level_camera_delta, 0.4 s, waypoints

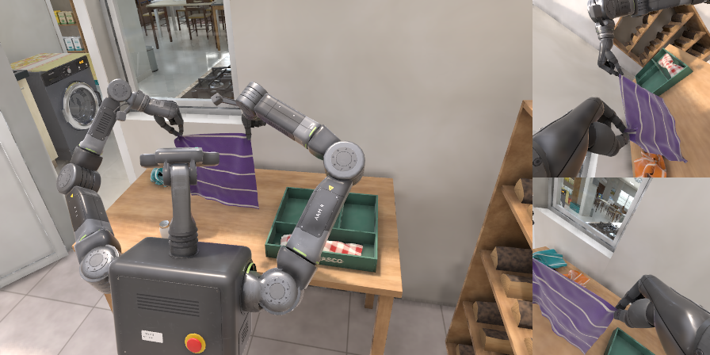R -89 513 1082, -15 97 19, 12 -17 98, 0, tips 13 41 125, 17 50 125, 7 45 63, -10 43 56, -22 41 51. L -331 514 1132, 23 94 26, -97 22 6, 0, tips 16 -40 123, 17 -54 124, 7 -45 63, -10 -43 56, -22 -42 51. Base. Camera 1605, -3 53 85, 100 6 0

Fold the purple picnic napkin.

R501500500t504525491i504477489m499500500r500500500l501499501 L501499500t501484494i502514494m500500501r500500500l500500500 B499500500
